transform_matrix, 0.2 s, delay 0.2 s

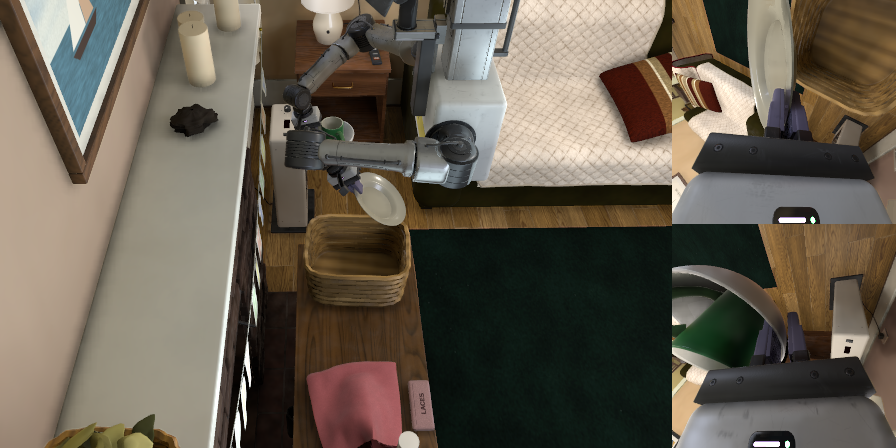R 405 -342 915, -30 2 -95, 95 -6 -30, 13. L 261 -35 952, -58 4 -81, 81 -6 -59, 5. Base. Camera 358 1365 2383, -1 -66 -75, -100 2 0
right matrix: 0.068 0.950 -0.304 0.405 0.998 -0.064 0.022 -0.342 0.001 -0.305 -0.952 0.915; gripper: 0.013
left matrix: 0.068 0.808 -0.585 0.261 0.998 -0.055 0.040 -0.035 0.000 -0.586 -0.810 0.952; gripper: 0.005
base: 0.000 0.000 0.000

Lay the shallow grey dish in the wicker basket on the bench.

right matrix: 0.068 0.943 -0.325 0.406 0.998 -0.064 0.022 -0.342 0.000 -0.326 -0.945 0.879; gripper: 0.000
left matrix: 0.068 0.806 -0.588 0.261 0.998 -0.055 0.040 -0.034 0.000 -0.589 -0.808 0.913; gripper: 0.000
